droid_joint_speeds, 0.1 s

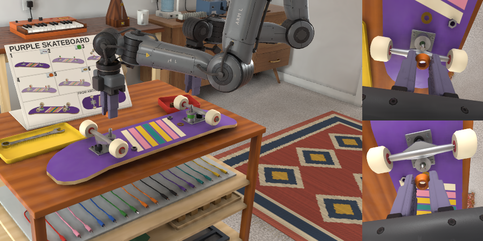R joints -16 4 -27 113 -29 -98 -5, 271 -65 898, 0 0 -100, -87 49 0, 23. L joints 1 3 -11 97 23 -98 48, 433 223 897, 0 0 -100, -87 49 0, 23. Torso joints 663. Base. Camera -144 1296 1411, 29 -87 -40, -94 -33 4

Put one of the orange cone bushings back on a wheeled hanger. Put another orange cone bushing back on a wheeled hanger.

[0.04, 0.08, -0.05, -0.14, 0.01, 0.15, 0.07, 1.00, -0.02, -0.05, 0.03, -0.12, -0.01, 0.14, -0.03, 1.00, -0.002, 0.000, 0.000, 0.00]
